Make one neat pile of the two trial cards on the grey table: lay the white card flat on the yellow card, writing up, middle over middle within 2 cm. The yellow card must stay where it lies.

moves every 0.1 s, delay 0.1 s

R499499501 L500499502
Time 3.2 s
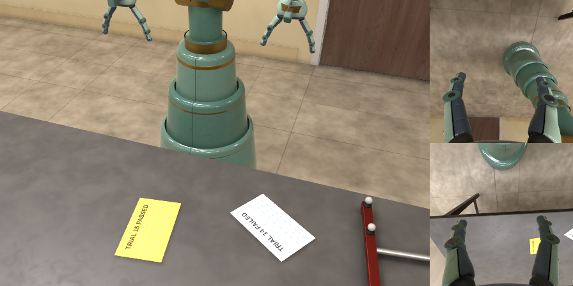C538 R460591454500600500594500466083t500451596i500549597e411554494 L540595449500600500406500534083t500550596i500451597e591558485

hold
hold
hold
R500500502
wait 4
R499497501 L499499500500501500500t500499500i500501500
R499485501 L498498495501507499500t500491499i500511497
R499470501 L497496488502515499500t500488500i500513501
R500456501e497468492 L496494480504522498500t500479503i500531502e487502478
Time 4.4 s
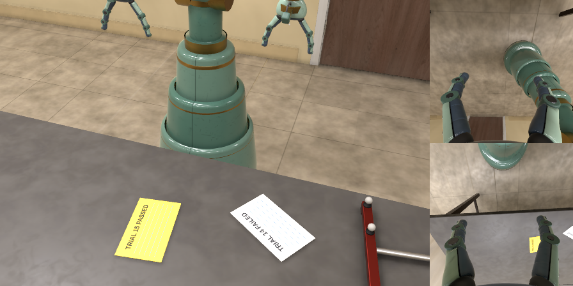C538 R459585454500600500594500466083t500450596i500549597e410551493 L539594446501600502410500543071t500542596i500460596e589559483

R500447502e496454492 L495493475505527497500t500498499i500502497e485496472
R499442502e497450495 L495492472504529496500t500503496e482494470
R499443502e500449498 L494491471504529496500t500506495e480493471
R500453502e502457500 L494490470504529495500t500487500i500517497e479491471
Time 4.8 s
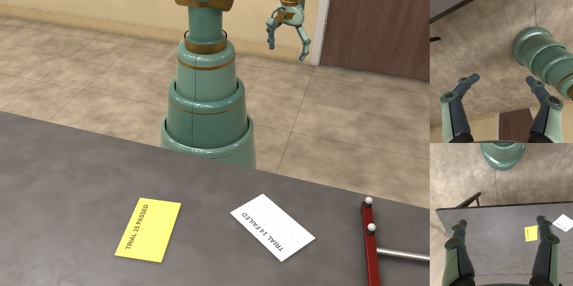C538 R459559454500600500594500466083t500450596i500549597e409530490 L537591432509599508439500579062t500538594i500464594e582557471

R500464502e503472500 L493489469503529495500t500500499i500498499e478488472
R500480502e502488500 L493488467502529495500t500503498e478487474
L493487466501530495500e477484475
L493487465501530494500e475486477
